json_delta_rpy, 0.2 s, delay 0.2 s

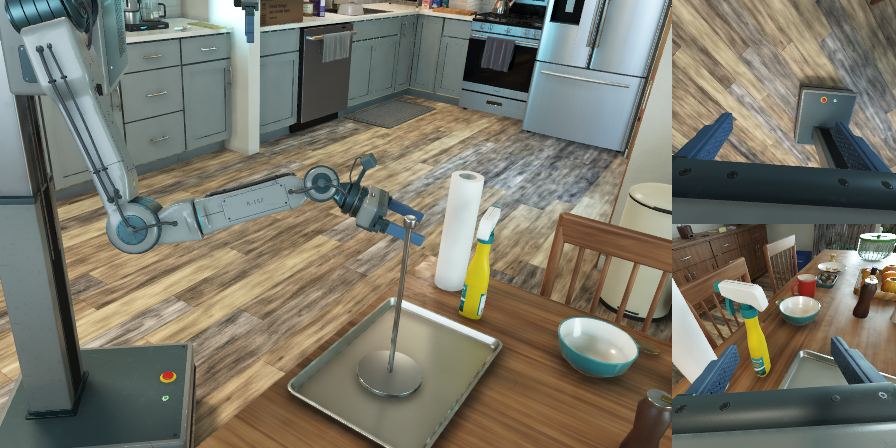R 746 -413 233, 90 -29 -33, -29 -96 3, 100. L 451 378 470, 0 0 -100, 0 -100 0, 110. Camera 379 -1378 728, 18 88 -44, 98 -17 6

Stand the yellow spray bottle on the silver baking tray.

{"right": {"position": {"x": 8.6, "y": 6.2, "z": -7.4}, "rotation": {"roll": 0.6, "pitch": 0.9, "yaw": 2.1}}}
